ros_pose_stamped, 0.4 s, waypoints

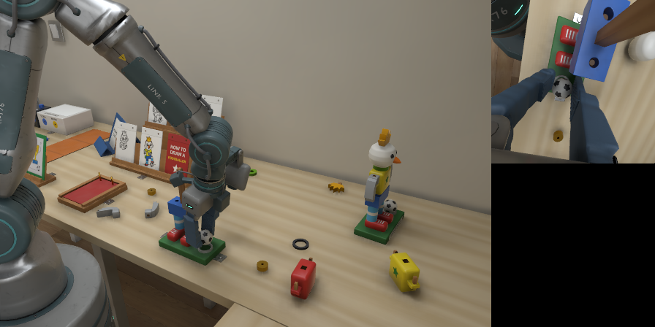R 404 19 814, -5 26 -96, 81 58 12, 31. Camera 258 -709 1329, 29 86 -43, 94 -33 -3
pose: {position: {x: 0.4037, y: 0.0190, z: 0.8140}, orientation: {x: -0.445, y: -0.885, z: -0.108, w: 0.082}}
gripper: {position: 0.0314}

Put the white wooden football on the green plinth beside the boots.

pose: {position: {x: 0.4025, y: 0.0192, z: 0.8055}, orientation: {x: -0.445, y: -0.885, z: -0.108, w: 0.082}}
gripper: {position: 0.0221}
